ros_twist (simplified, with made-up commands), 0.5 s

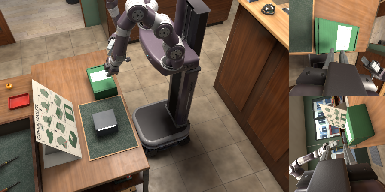R 337 -145 143, 61 79 0, 0 0 -100, 40. L 398 50 155, 23 -40 -89, -8 -92 39, 20. Base. Camera 576 1130 1270, -22 -59 -78, -94 35 0

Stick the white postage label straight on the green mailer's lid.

right_twist: {linear: {x: 0.000, y: 0.001, z: 0.000}, angular: {x: 0.00, y: 0.00, z: 0.00}}
right_gripper: {position: 0.040}
left_twist: {linear: {x: -0.013, y: 0.122, z: 0.089}, angular: {x: 0.00, y: 0.01, z: 0.00}}
left_gripper: {position: 0.040}
cmd_vel: {linear: {x: 0.000, y: 0.000}, angular: {z: 0.000}}
